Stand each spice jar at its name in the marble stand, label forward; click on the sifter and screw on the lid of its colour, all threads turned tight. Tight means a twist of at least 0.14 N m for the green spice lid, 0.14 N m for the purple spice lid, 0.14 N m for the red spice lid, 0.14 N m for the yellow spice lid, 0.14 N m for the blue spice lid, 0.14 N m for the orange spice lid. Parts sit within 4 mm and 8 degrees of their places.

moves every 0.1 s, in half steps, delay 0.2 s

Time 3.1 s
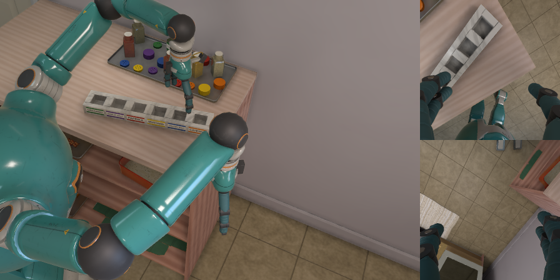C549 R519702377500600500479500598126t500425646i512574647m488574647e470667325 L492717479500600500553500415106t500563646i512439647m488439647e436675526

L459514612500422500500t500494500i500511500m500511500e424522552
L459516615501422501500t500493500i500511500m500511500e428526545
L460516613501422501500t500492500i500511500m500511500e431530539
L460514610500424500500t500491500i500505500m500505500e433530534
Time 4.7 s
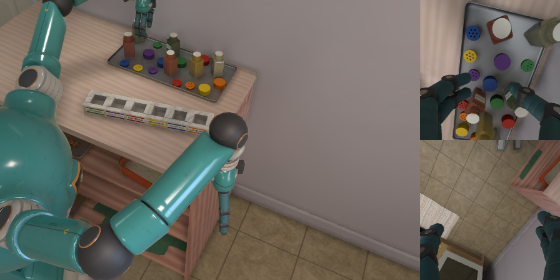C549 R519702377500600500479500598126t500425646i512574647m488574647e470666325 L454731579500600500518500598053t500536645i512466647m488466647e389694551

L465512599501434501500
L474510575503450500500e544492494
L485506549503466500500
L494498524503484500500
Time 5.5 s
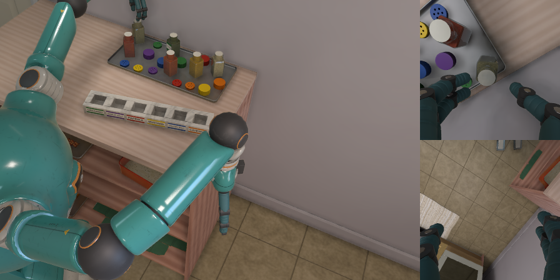C549 R519702377500600500479500598126t500425646i512574647m488574647e470667325 L443735609500600500449500586054t500536645i512465647m488465647e401693550

L504538493499506499500
L500554494499506499500
L498560496
L499552499
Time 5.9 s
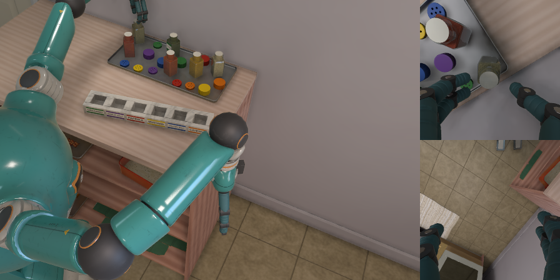C549 R519702377500600500479500598126t500425646i512574647m488574647e470667325 L443739609500600500451500587054t500536645i512465647m488465647e399694550

L500538500
L500520500
L500506500
hold
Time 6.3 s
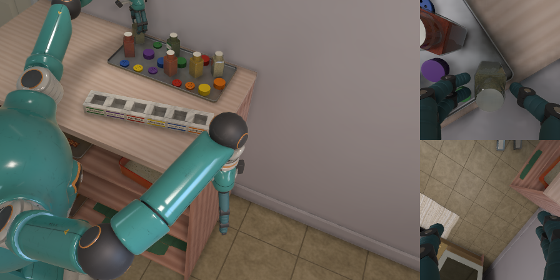C549 R519702377500600500479500598126t500425646i512574647m488574647e470667325 L443750608500600500452500588054t500536645i512465647m488465647e395696551

hold
Lt500495500i500505500m500505500
hold
Lt500495500i500505500m500505500
Lt500495500i500505500m500505500
Lt500495500i500505500m500505500
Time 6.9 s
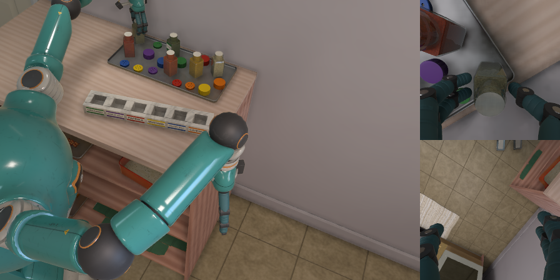C549 R519702377500600500479500598126t500425646i512574647m488574647e470667325 L443751608500600500452500588048t500533646i512468647m488468647e395696551

Lt500495500i500505500m500505500
Lt500499500i500501500m500501500
Lt500491497i500506498m500506498
Lt500483494i500512496m500512496
Lt500477492i500517495m500517495
Lt500479493
Lt500479493
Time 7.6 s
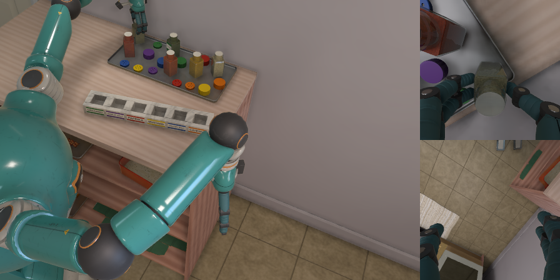C549 R519702377500600500479500598126t500425646i512574647m488574647e470667325 L443751608500600500452500588038t500528645i512473646m488473646e395696551

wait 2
L501478499
L503456497500502500500
L504434490500506500500
L508420483500510500500
L514416470501518501500
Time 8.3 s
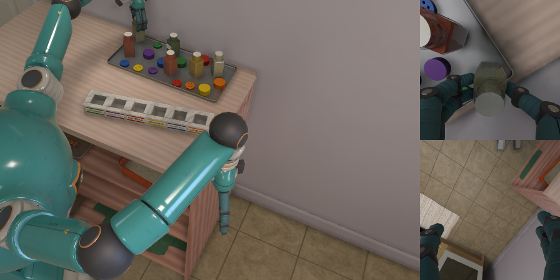C549 R519702377500600500479500598126t500425646i512574647m488574647e470667325 L443746608500600500453500588038t500527645i512473646m488473646e396696551

L521424454500526503500
L527436435499536501500
L532450421500544500500
L538468409500550500500
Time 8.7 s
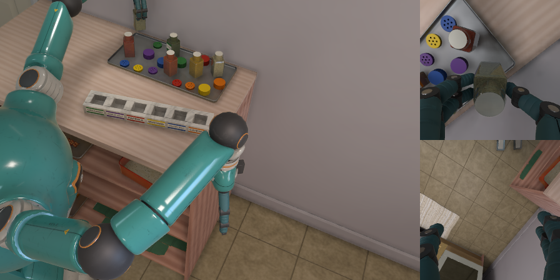C549 R519702377500600500479500598126t500425646i512574647m488574647e470667325 L446729601500600500465500594037t500527645i512473646m488473646e397692550

L543484401499556501500
L546498395497560500500
L546508392497562500500
L544512391497562500500e504490496
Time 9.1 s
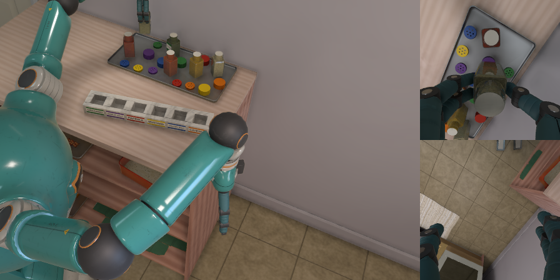C549 R519702377500600500479500598126t500425646i512574647m488574647e470667325 L455721582500600501502499600037t500527645i512473646m488473646e394691550

L545514389497562500500
L545514389499562499500
L546516392500562500500
L546514392499562501500
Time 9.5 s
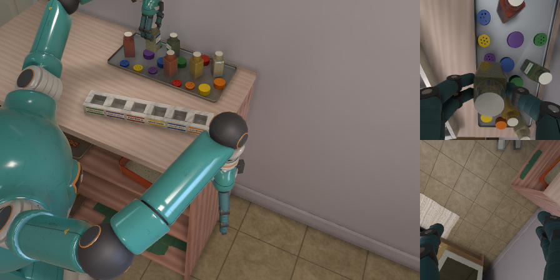C549 R519702377500600500479500598126t500425646i512574647m488574647e470667325 L465723558500600500548500588037t500527645i512473646m488473646e395690549

L546512392497562500500
L547514391499562499500e552476480
L546514392499560499500
L544516394499560499500
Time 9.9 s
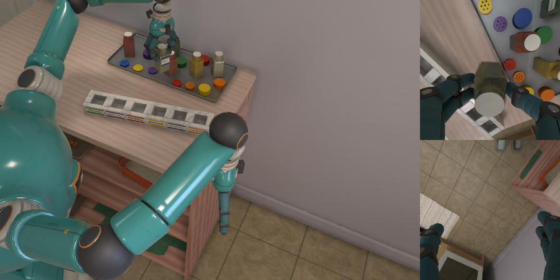C549 R519702377500600500479500598126t500425646i512574647m488574647e470667325 L475727535499600501583500555037t500527645i512473646m488473646e405687547

L543520395500560500500
L540524401500558500500
L538528412497550500500e557492468
L526530440497534500500
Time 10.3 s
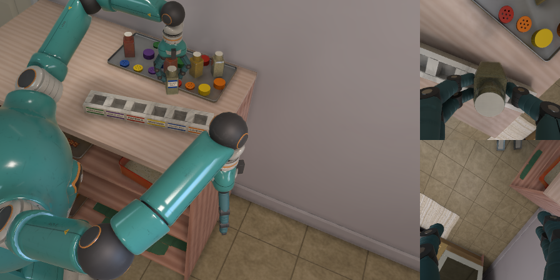C549 R519702377500600500479500598126t500425646i512574647m488574647e470667325 L486731511500600501599500512037t500527645i512473646m488473646e419682541

L514528467500520500500
L505516486
L500504497499502499500
hold
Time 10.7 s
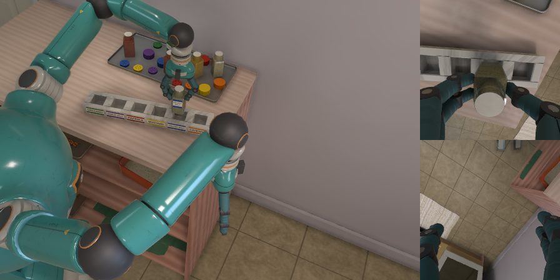C549 R519702377500600500479500598126t500425646i512574647m488574647e470667325 L492737497499600500599501483037t500527645i512473646m488473646e429682536

hold
L501498501
hold
L500500500
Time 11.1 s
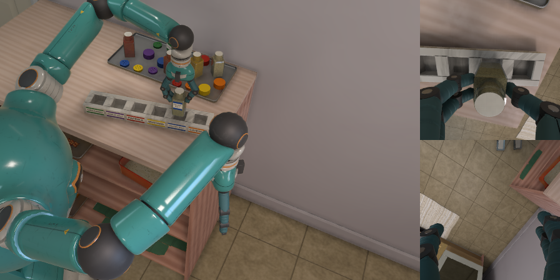C549 R519702377500600500479500598126t500425646i512574647m488574647e470667325 L492738496500600500598500482037t500527645i512473646m488473646e429682536

L500512500501498499500
L501526499
L501538499
L500540500
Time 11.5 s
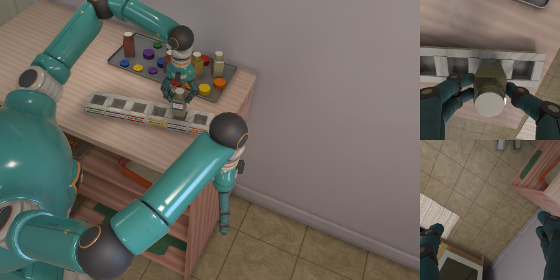C549 R519702377500600500479500598126t500425646i512574647m488574647e470667325 L492739496500600500599500483037t500527645i512473646m488473646e429682536

L500532500
L500522500
L500510500
hold
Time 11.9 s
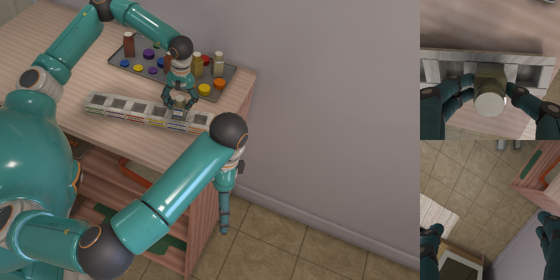C549 R519702377500600500479500598126t500425646i512574647m488574647e470667325 L493747496500600501599500483037t500527645i512473646m488473646e430685537

L500500500
hold
Lt500484495i500513497m500513497
Lt500495499i500504499m500504499
Lt500501500i500499500m500499500
L500498500t500502500i500498500m500498500
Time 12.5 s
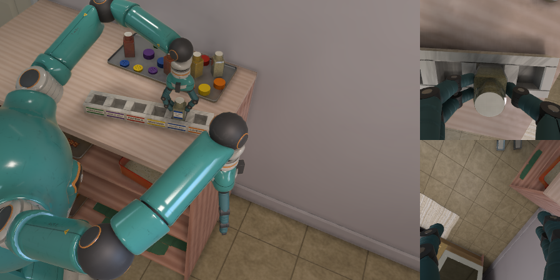C549 R519702377500600500479500598126t500425646i512574647m488574647e470667325 L493748496501600500599499483038t500527645i512473646m488473646e430686537

Lt500503500i500497500m500497500
L500498500t500503500i500496500m500496500
L499494501t500506500i500494500m500494500
L499480507500498500500
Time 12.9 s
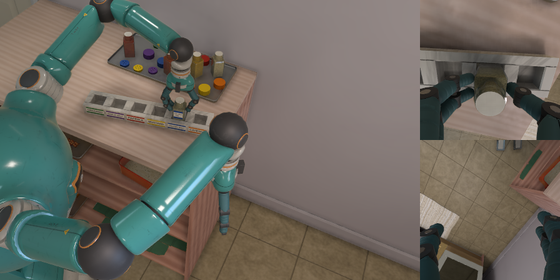C549 R519702377500600500479500598126t500425646i512574647m488574647e470667325 L493748496501600500599500483044t500531645i512470646m488470646e430686537

L499464516500494500500
L496452540500488500500e473484508
L491450568500482500500
L488460590500478500500
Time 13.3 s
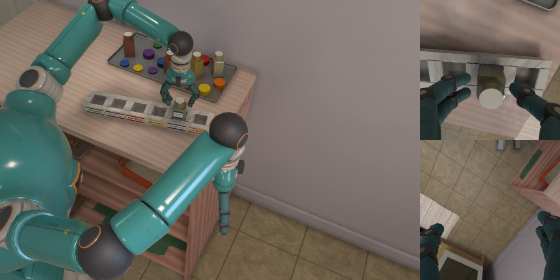C549 R519702377500600500479500598126t500425646i512574647m488574647e470667325 L492743499501600500599500486054t500536645i512465646m488465646e429685537

L488474601500474500500
L489486609500470500500
L487494617501470501500
L487498619501468501500e468508514
